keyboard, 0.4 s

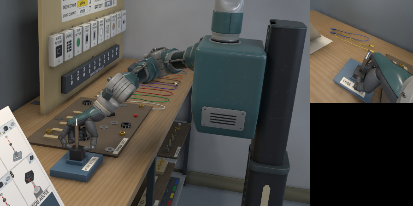R -191 550 1137, -3 92 -38, -100 0 9, 19, tips 20 23 107, 17 69 109, 6 45 63, -10 43 56, -22 42 51. Base. Camera 605, 2 32 95, 100 -6 0

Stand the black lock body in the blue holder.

> f1 x15
